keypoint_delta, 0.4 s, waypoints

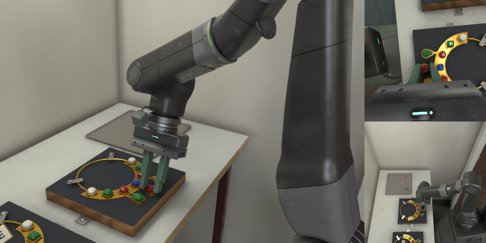R -45 435 620, -16 94 -31, -89 0 46, 24. Base. Camera 1286, 2 42 91, 100 -5 0

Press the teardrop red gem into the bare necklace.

R499499500480501511522501489 B500500500
